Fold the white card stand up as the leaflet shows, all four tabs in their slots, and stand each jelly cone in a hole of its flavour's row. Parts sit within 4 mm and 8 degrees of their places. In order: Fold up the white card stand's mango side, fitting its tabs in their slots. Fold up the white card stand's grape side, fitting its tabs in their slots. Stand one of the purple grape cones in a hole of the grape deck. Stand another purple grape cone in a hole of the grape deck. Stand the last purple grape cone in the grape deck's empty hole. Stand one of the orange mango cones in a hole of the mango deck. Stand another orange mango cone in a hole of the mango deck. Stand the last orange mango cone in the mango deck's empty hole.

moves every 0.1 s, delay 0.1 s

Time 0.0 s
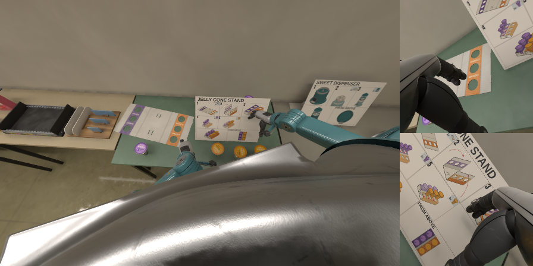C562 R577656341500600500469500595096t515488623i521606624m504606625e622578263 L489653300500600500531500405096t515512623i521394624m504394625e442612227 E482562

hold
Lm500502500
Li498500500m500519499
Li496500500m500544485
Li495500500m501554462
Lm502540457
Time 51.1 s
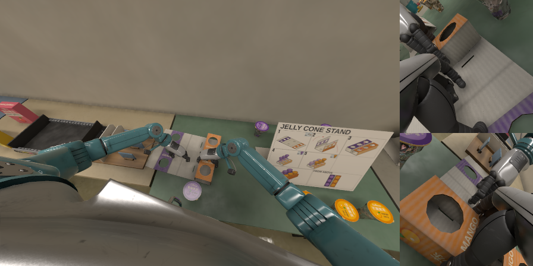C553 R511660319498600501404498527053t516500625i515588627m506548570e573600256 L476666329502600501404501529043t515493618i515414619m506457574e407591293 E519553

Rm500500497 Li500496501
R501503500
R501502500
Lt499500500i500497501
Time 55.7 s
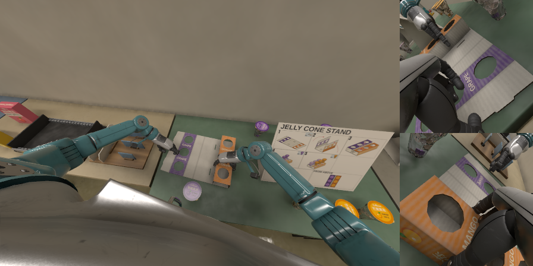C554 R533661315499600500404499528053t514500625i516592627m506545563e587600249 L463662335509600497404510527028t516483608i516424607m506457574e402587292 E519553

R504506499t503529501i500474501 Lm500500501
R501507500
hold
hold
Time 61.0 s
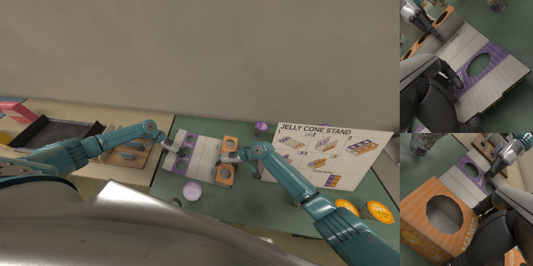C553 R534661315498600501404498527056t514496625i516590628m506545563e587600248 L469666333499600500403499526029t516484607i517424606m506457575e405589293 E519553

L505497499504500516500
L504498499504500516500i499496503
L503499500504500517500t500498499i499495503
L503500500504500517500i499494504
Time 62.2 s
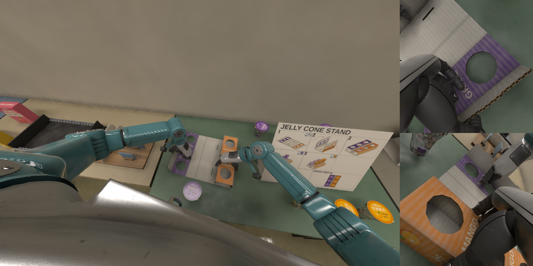C553 R534661316498600501404498527056t514496625i515590628m506545563e587600249 L476663332449585514418447521030t517484607i516422609m506457575e420590303 E519553

L527507492496501490500
L522507494496500487500i499495500
L517506495496500485500i499497500
L510503496495501484500t498498498i500499499
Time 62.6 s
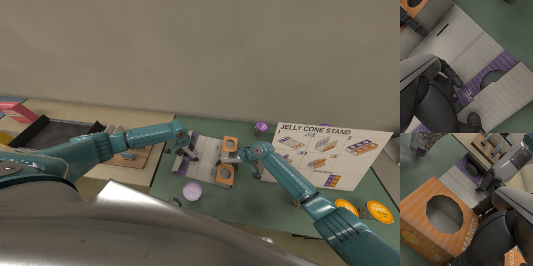C553 R534661316498600501404498528056t514496625i515590628m506545563e587600249 L485665329465593510410464524032t516483606i515416610m506457575e421592301 E519553

L500499499495500484500i500502499
L493495502495500484500i501506498
L488492503495500484500i501506499
L485492504495500484500t500501499i501504499
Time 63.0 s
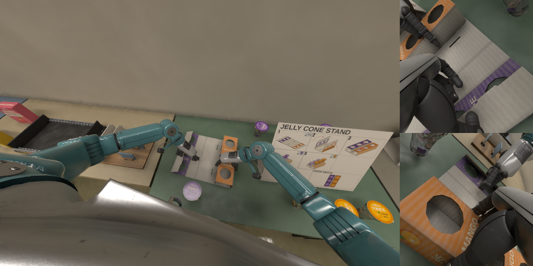C553 R534661316498600501404498527056t514496625i515590628m506545563e587600249 L484663329487599503404486526027t515481606i516421608m506457575e413590298 E519553

L484493505496500484500t500502500
L485497505495500483500t500507504i499498503
L486503504495500482500t500508504
L488509504495500482500t500507504
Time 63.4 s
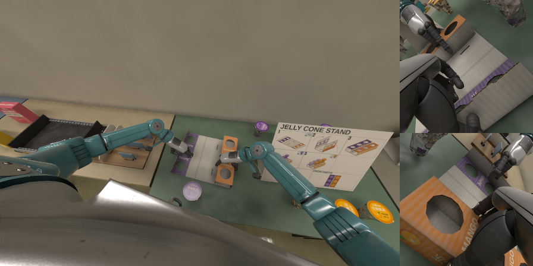C553 R534661315498600501404498527056t514496625i515590628m506545563e587600248 L479661330507600498404508526031t515485608i515420610m506457575e407589295 E519553

L490513503496500485500t500503502i500499501
L498513501498500491500t500499500
L509511498500500498500t500498500
L516506497501500504500t500500502i500499502
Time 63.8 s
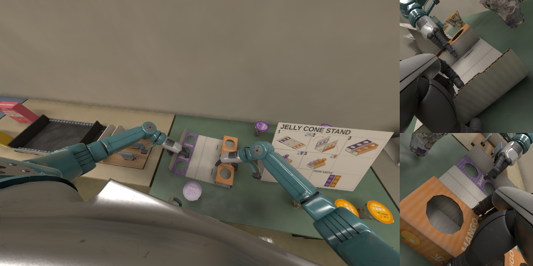C553 R534661315498600501404498527056t514496625i515590628m506545563e587600248 L478666330524597493407525525035t515488610i515419611m506457575e410594291 E519553

L516500497502500507500
L514496497502500510500t500500502
L510495498503500514500
L508496498504500517500e500490514
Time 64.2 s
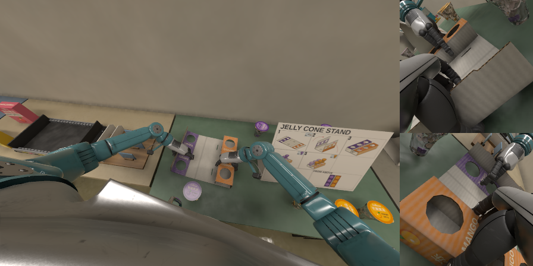C553 R534661315498600501404498528056t514496625i515590628m506545563e587600248 L483665329510599497404511526039t515491613i515418613m506457575e411592294 E519553

L507498498505500517500t500497500
L506499499505500516500
L505500499504500516500
L505500499504500516500t499497499
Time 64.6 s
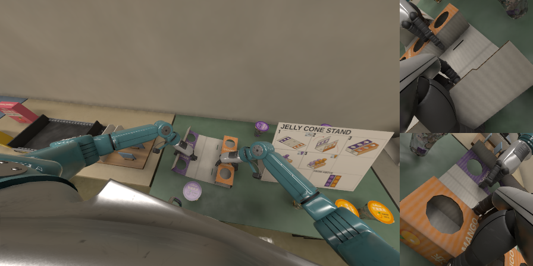C553 R534661315498600501404498528056t514496625i515590628m506545563e588600248 L484664329487599503404487526038t515490613i515418613m506457575e413590299 E519553

L505500499504500516500
L506498499504500516500t500496499
L507497499504500516500
L510495498504500516500t499499502i500497504
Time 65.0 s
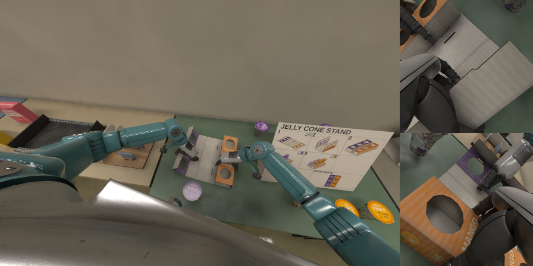C553 R534661315498600501404498528056t514496625i515590628m506545563e588600248 L484663329466594509410465525037t516489613i515419613m506457575e419590302 E519553

L516490496504500516500t499499503i500496505
L520490495504500514500t499501507i500492508
L521496495503500511500i500492506
L520502495502500507500t499495505i500496504
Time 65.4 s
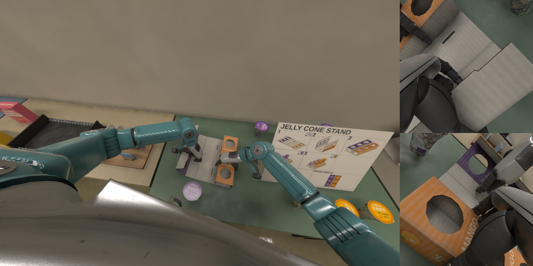C553 R534661315498600501404498528056t514496625i515590628m506545563e588600248 L490659328450585513418448522048t515498618i515413621m506457575e430591306 E519553

L519505495501500504500t499490502i500497502
L508500498500500500500t500491504i500495504
L490490503498500495500t500491503
Rt501525503i500484501 L477481506497500491500t500495503i500492502
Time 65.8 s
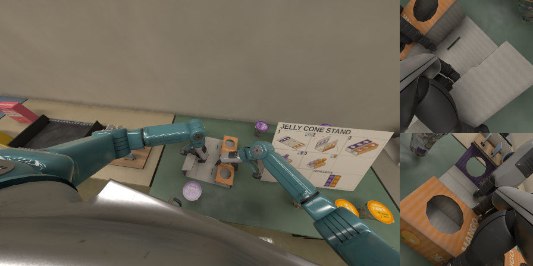C553 R534661315498600500404498528056t514496625i515590628m506545563e587600248 L492658327450586514417448522046t514494623i515408626m506457575e431591306 E519553

R501506500499499498500t501518503i500490501 L475474507497500489500t499495501i500498500
R501505500t500510502i500495501 L479469506497500487500t500500501
R501504500t500501500i500498500 L484466505496500486500t503503501
R501503500t499501500i500498501 L485469505495500485500t502510501i500498500
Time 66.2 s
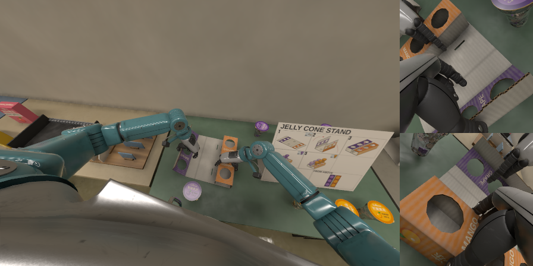C554 R534661315499600500404499527060t515494624i515593627m506545563e587599249 L484646329467594510409465524045t515492624i515406626m506457575e414584305 E519553

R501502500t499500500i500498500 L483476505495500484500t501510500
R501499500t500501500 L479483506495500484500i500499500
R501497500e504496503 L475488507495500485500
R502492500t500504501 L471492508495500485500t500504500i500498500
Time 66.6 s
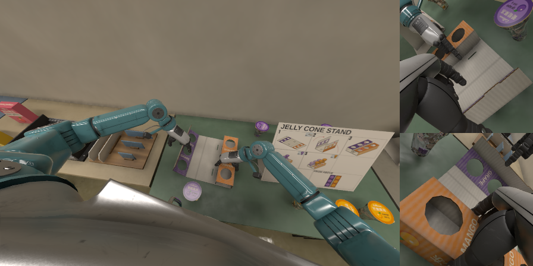C554 R534660315500600500404500527063t514490623i515592627m506545563e588599249 L477638331489599503404489526056t516501624i515405626m506457575e401578300 E519553

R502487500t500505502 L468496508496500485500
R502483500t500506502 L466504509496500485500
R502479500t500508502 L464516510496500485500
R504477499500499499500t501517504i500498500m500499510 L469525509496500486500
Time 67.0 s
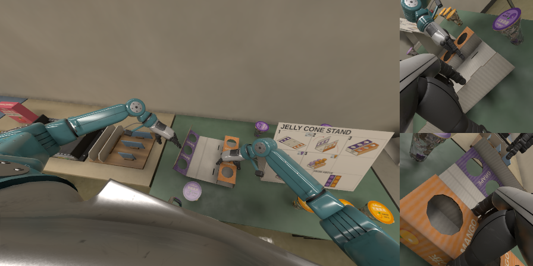C554 R535655315500600500404500527065t514488623i515592627m506545563e590598249 L465638334508600497404509526060t516504624i515402626m506457575e394574295 E519553

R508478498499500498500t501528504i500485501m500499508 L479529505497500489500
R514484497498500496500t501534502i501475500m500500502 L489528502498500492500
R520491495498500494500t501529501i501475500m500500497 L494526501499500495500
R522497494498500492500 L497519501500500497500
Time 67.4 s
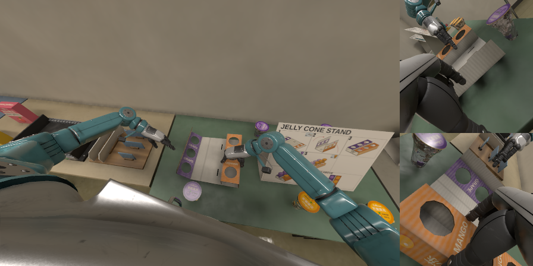C554 R541647313506600498404506526052t514498626i515587628m506544568e596594249 L457650336524597493406525525060t516504625i515402626m506457575e396581291 E519553

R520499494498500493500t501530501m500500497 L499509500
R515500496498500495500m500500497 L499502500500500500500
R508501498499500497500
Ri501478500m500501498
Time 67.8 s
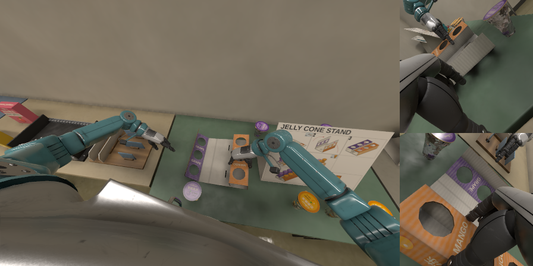C554 R547646312512599496404513526052t514498625i515587628m506544564e599593248 L457653336525596493407526525060t516504625i515402626m506457575e397583291 E519553

hold
hold
R500503500
R499504501500500500500
R496506502500500502500
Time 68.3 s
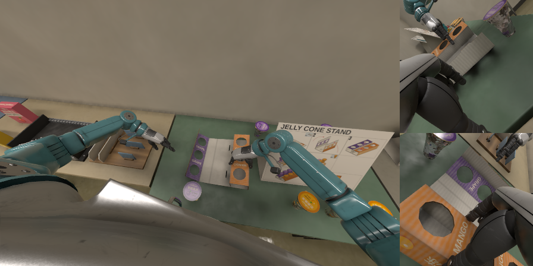C554 R547646312512599497404512526053t514497625i515587628m506545563e599593248 L457653336525597493407526525060t516504625i515402626m506457575e397583291 E519553

R494507503500500503500
R493509504501500503500
R492510504501500504500
R491511504502500505500i502477500
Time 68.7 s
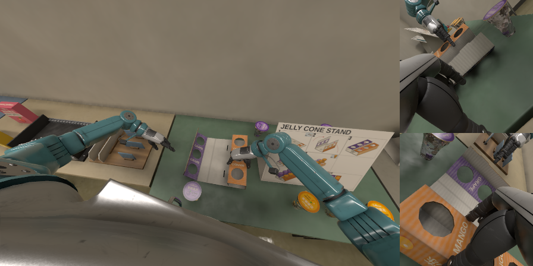C554 R545649313506600498404506526053t514497625i515587628m506545563e597595247 L457653336525597493407526525060t516504625i515402626m506457575e397583291 E519553

R490512504502500505500
R491512505501500505500
R491511505501500505500
R494511503501500504500
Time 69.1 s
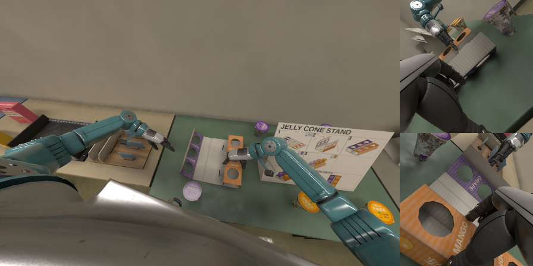C554 R541653315496600501404496526053t514497625i516587628m506545563e594597247 L457653336525597493407526525060t516504625i515402626m506457575e397583291 E519553

R497510502501500503500
R499508501
R500507500500500500500t501522501i500483500
Rt500507501i500495501
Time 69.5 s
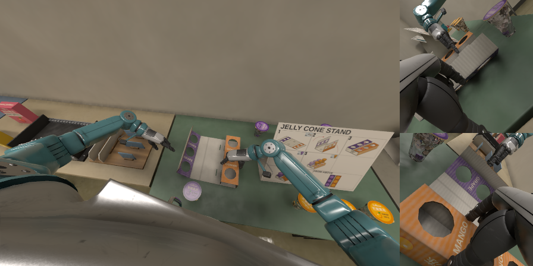C554 R539656316490599503404490526053t514497625i516587628m506545563e592598246 L457653336525597493407526525060t516504625i515402626m506457575e397583291 E519553

Rt501500500i500501500
Rt500499500i500502500
Ri500502500
Rt500499500i500502500
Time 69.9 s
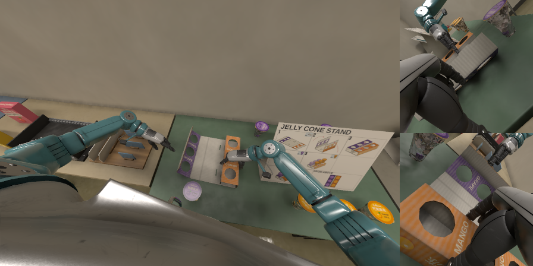C554 R539657316490599502404490526057t514495625i516589628m506545563e592598246 L457653336525597493407526525060t516504625i515402626m506457575e397583291 E519553

Rt501498500
hold
hold
hold
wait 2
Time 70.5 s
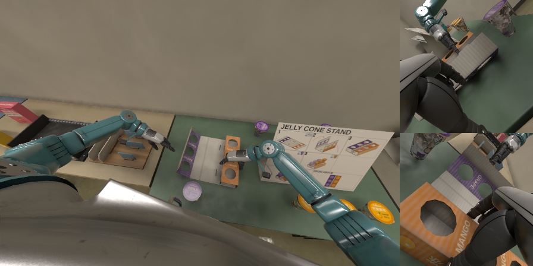C554 R539657316491600502404491526060t514493624i516591628m506545563e592598246 L457653336525597493407526525060t516504625i515402626m506457575e397583291 E519553

hold
Rt500498499i500504499m500499503
Rt501497499i500509498m500500506
Rt501496499i500511497m500499507
Ri500509497m500500506
Rm500500505
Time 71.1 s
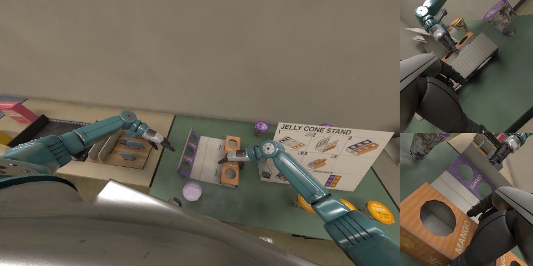C554 R539657316491600502404491526068t515489623i516600626m506543571e592598246 L457653336525597493407526525060t516504625i515402626m506457575e397583291 E519553

Rt500499500i500505498
Rm500500502
R500500499i500505498
hold
hold
